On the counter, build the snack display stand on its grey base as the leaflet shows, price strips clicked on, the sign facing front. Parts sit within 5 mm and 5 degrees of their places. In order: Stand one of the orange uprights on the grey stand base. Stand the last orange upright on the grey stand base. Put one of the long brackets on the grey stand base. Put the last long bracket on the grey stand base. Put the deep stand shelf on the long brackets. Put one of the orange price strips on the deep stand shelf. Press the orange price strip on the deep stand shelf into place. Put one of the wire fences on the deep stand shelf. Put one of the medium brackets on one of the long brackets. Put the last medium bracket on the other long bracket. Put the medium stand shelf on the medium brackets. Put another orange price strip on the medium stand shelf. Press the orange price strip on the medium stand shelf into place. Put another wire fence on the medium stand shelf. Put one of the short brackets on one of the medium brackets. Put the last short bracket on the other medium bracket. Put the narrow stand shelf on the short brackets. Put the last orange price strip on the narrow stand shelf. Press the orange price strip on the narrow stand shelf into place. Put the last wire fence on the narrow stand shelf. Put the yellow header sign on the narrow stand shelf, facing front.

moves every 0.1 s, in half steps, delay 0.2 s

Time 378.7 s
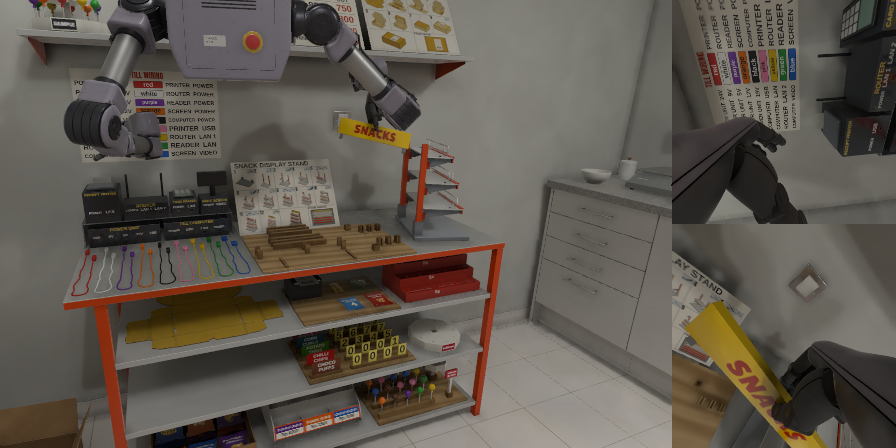C517 R538531676523596483485520597007t514534624i521556625m505556625r488543556l472540551e550512589 L318549593414552495519521404096t515512623i526395624m505394625r484394622l460398603e368520492

R506440492497480492500
R503456492497486494500
R501476496499492496500
R503492497
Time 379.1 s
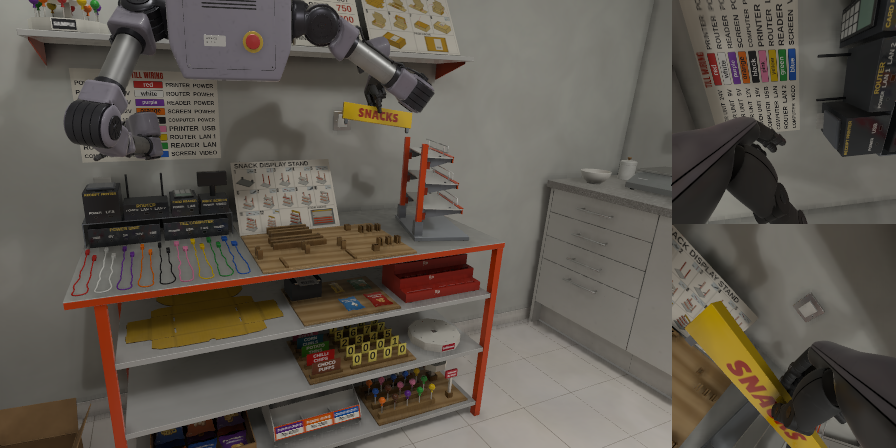C517 R539516675533593488468524592007t514534624i521556625m505556625r488543556l472540551e559500591 L318549593414551495519521404096t515512623i526395624m505394625r484394622l460398603e368520492

hold
hold
hold
B498493500
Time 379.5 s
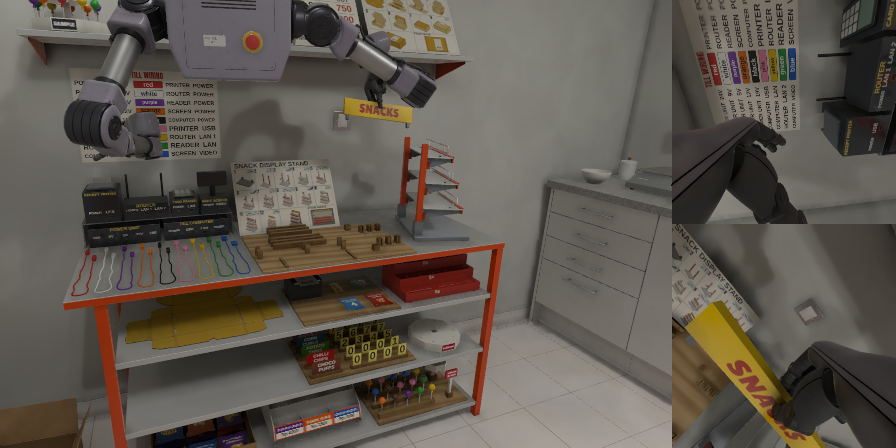C517 R540512674535593488465525590007t514535624i521556625m505556625r488543556l472540551e560497591 L318549593414551495519521404096t515512623i526395624m505394625r484394622l460398603e368520492

B496481500
B493466500
B490455500
B488445500
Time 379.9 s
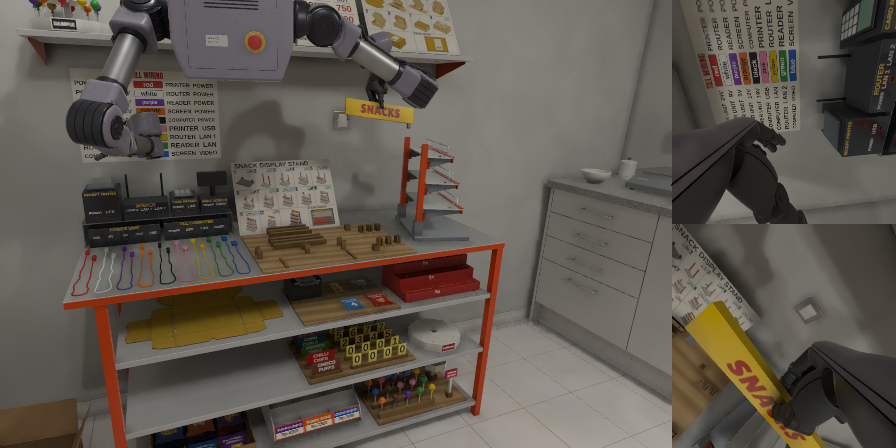C517 R542513674535593488465525590007t514535624i521556625m505556625r488543556l472540551e563497591 L321549592414551495519521404096t515512623i526395624m505394625r484394622l460398603e371520492

B487440500
B487437501
Rt503518494i499488495 B487440501
B488444500
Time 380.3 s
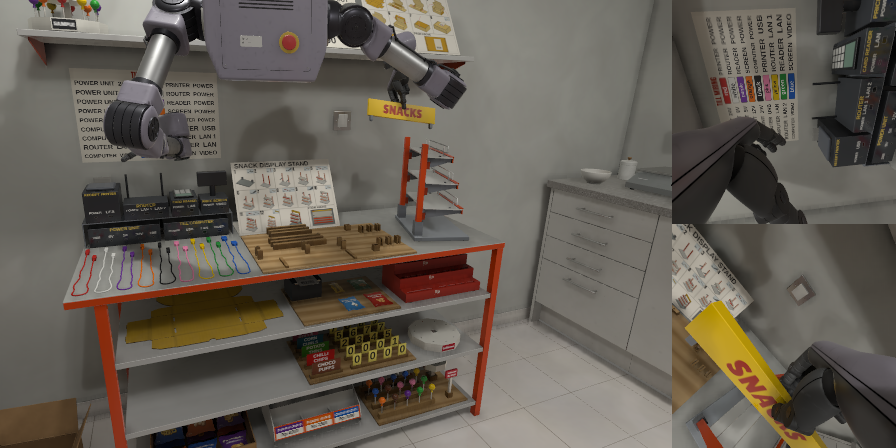C517 R565513672535593488465525590007t514535624i521556625m505556625r488543556l472540551e585497589 L343549591414551495519521404096t515512623i526395624m505394625r484394622l460398603e393520490

B490453500
B493464500
B495477500
hold
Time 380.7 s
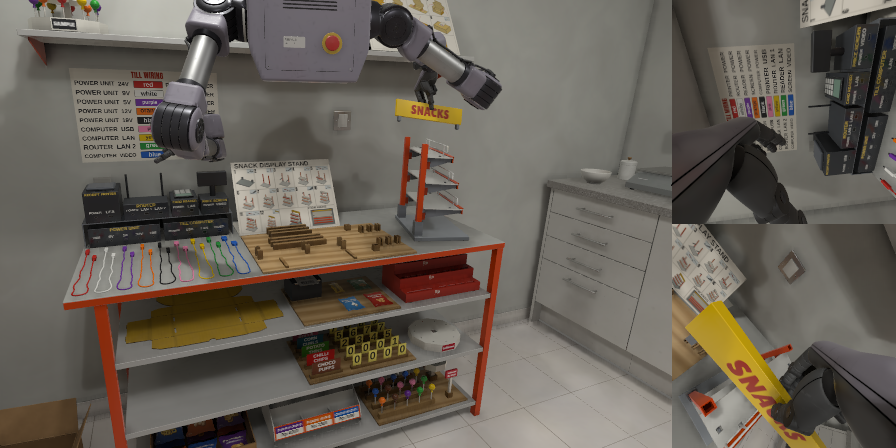C517 R589512670535593488465525590007t515534624i521556625m505556625r488543556l472540551e609497587 L368549588414552495519521404096t515512623i526395624m505394625r484394622l460398603e417520488

hold
hold
hold
hold
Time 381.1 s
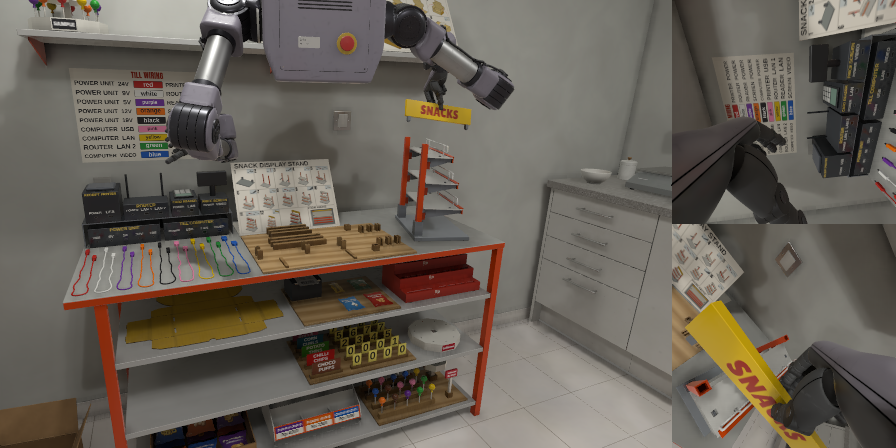C517 R595512670535593488465525590007t515534624i521556625m505556625r488543556l472540551e615497587 L373549588414551495519521404096t515512623i526395624m505394625r484394622l460398603e423520487

hold
R496502504501494501500
R491504511501486501500
R486506517503480503500
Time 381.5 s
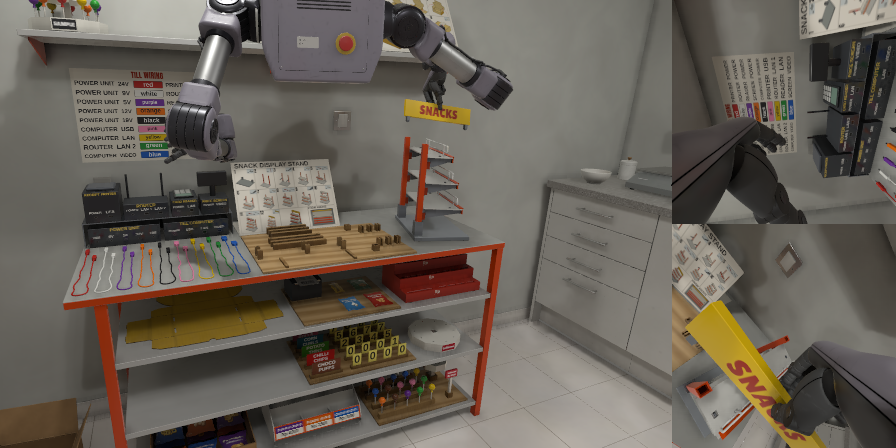C517 R594513670535593488465525590007t515534624i521556625m505556625r488543556l472540551e615497587 L373549588414551495519521404096t515512623i526395624m505394625r484394622l460398603e423520487

R482506521504474504500
R480506523504468504500
R480506523504466504500
R480506523504466504500
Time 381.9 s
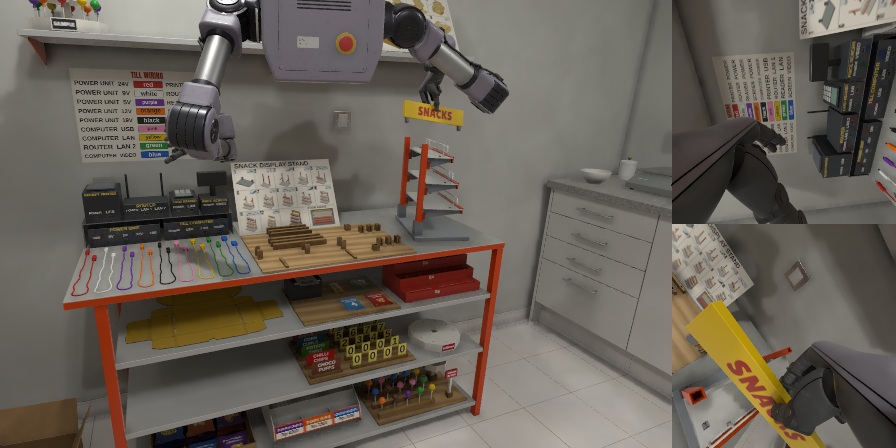C517 R591514674534594496450522584007t515534624i521556625m505556625r488543556l472540551e613500588 L373549588414551495519521404096t515512623i526395624m505394625r484394622l460398603e423520487

R482506521506464503500
R483506520507464504500
R486506517506464506500
R489506514504466504500
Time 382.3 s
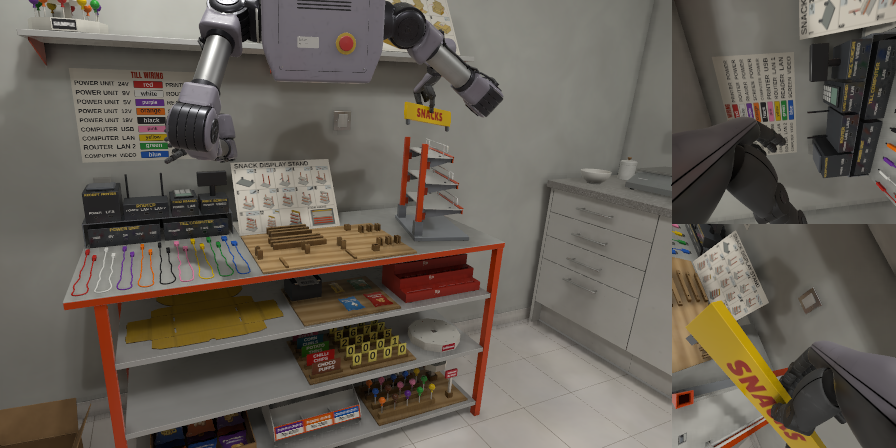C517 R587515679531595508429518569007t515534624i521556625m505556625r488543556l472540551e610502591 L373549588414551495519521404096t515512623i526395624m505394625r484394622l460398603e423520487

R487508513504466504500
R487508513506464506500
R491506511507464504500
R493506510507464504500t502519493m500493496
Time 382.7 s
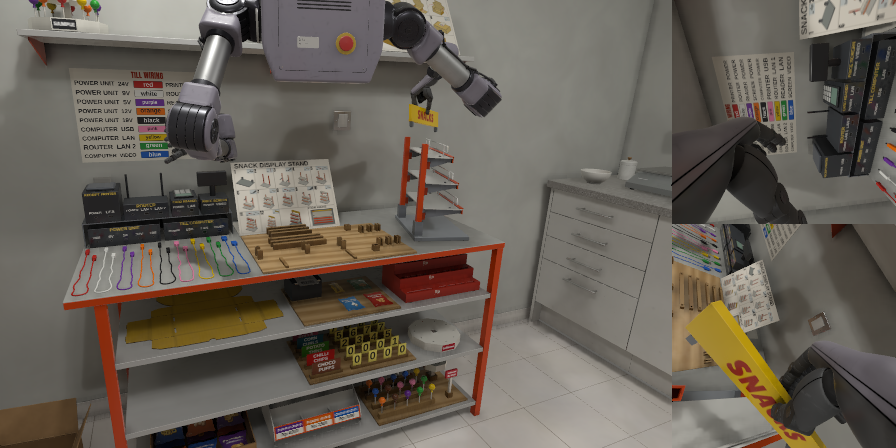C517 R584517682525595518414513549007t515534624i521556625m505556625r488543556l472540551e609502592 L373549588414551495519521404096t515512623i526395624m505394625r484394622l460398603e423520487

R493508507507466504500
R493510507507466507500
R494510506507466507500
R496508504508466508500
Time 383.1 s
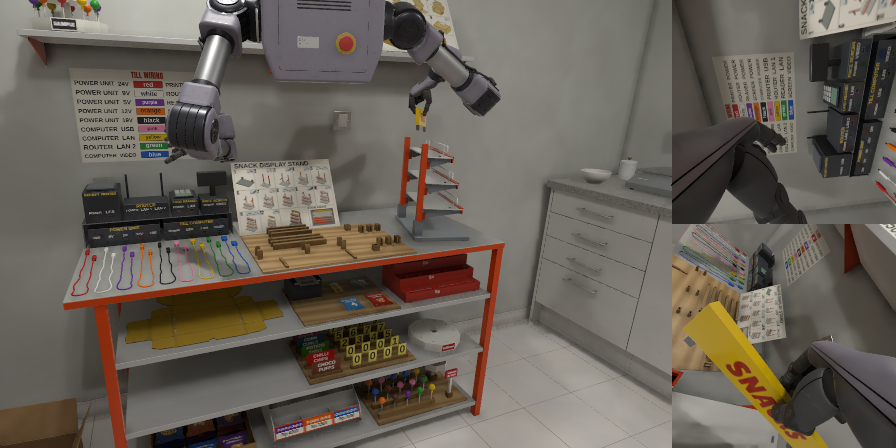C517 R582519684515595529404508526007t514534624i521556625m505556625r488543556l472540551e609502594 L373549588414551495519521404096t515512623i526395624m505394625r484394622l460398603e423520487

R496508504510468507500
R497508503510472507500
R499508501507476507500
R500508500506482506500
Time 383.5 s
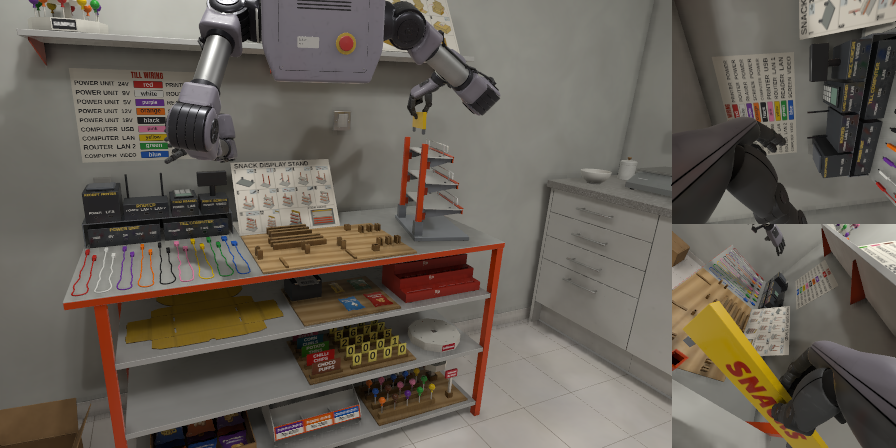C517 R580521686502593537400502502007t514534624i521556625m505556625r488543556l472540551e609501595 L373549588414551495519521404096t515512623i526395624m505394625r484394622l460398603e423520487

R500508500504486504500
hold
R500502500
R500500500500500500500
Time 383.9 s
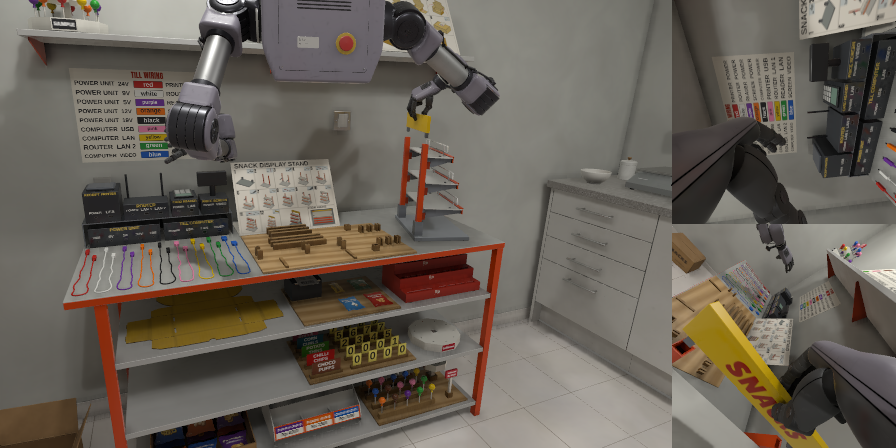C517 R580522686494591540401498489007t514534624i521556625m505556625r488543556l472540551e609501595 L373549588414551495519521404096t515512623i526395624m505394625r484394622l460398603e423520487

hold
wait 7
R500512500
R500524500499502501500
R499526499
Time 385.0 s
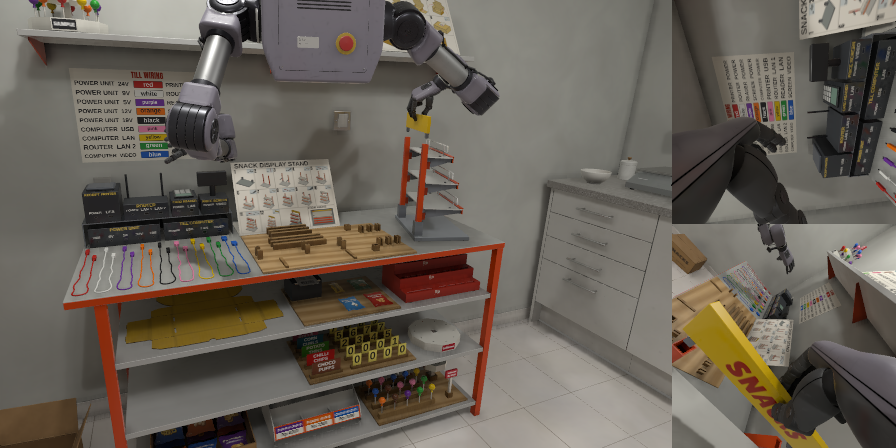C517 R580523686494591540401498489007t514534624i521556625m505556625r488543556l472540551e609501595 L373549588414551495519521404096t515512623i526395624m505394625r484394622l460398603e423520487

R500520500
R500520500
R499522501
R500524500
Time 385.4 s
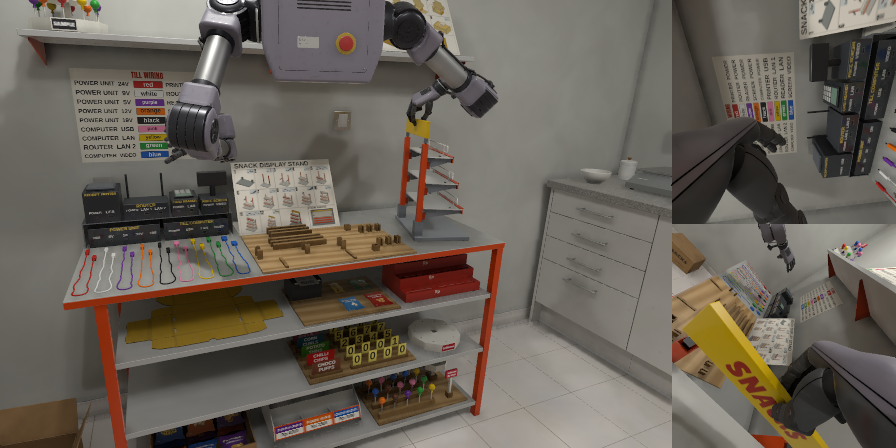C517 R580528686493592540401497490007t514534624i521556625m505556625r488543556l472540551e608503595 L373549588414551495519521404096t515512623i526395624m505394625r484394622l460398603e423520487

R500524500
R500516500
hold
hold
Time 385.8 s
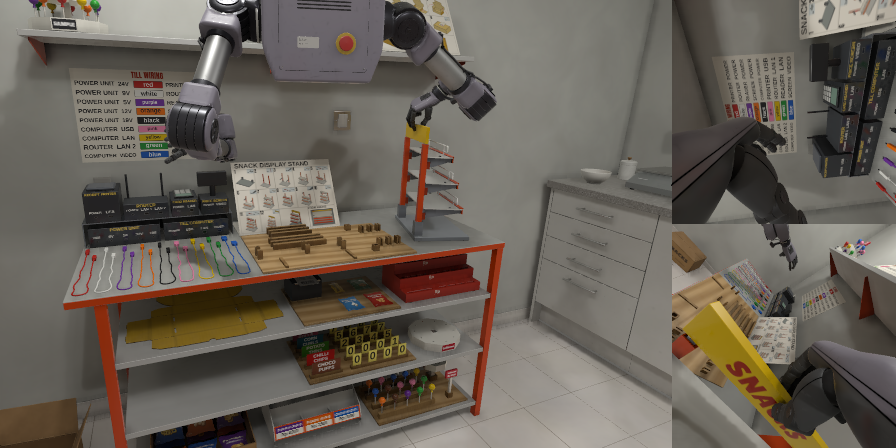C517 R580533686493592540401497490007t514534624i521556625m505556625r488543556l472540551e607505594 L373549588414551495519521404096t515512623i526395624m505394625r484394622l460398603e423520487

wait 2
Rt501509498i499493498m500496499
Rt501500500i500499500m500499500
Rt500499500i500501500m500501500
hold
Rt500500499i500501500m500501500
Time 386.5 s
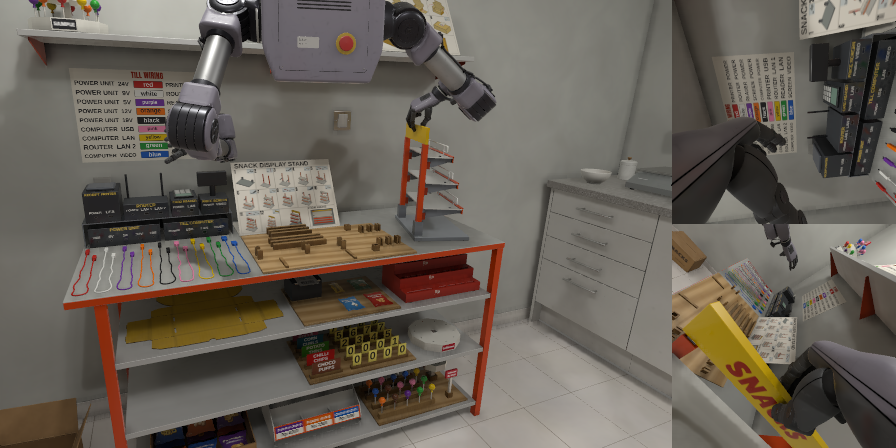C517 R580533686494591540401497490008t514533624i521556626m505557625r488543556l472540551e606505594 L373549588414551495519521404096t515512623i526395624m505394625r484394622l460398603e423520487

Rt500499500i500501500m500501500
Rt500495500i501505500m500506500
Rt500493500i501510499m500509499r500498505l500499504
Rt501495500i501508500m500507500r500499505
Rt501499500r500500506l500499505
